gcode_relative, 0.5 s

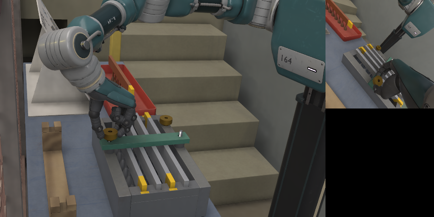R 572 -83 124, 0 0 -100, -100 2 0, 24, tips 16 27 124, 23 65 125, 7 66 125, -10 42 56, -22 41 51. Base. Camera 968 573 549, -57 -70 -43, -80 59 10

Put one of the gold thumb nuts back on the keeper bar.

G91 G1 X1.6 Y-2.0 Z0.7 A-0.1 B0.2 C-63.2 S8.7
M100 (base) -0.3 0.1 0.0
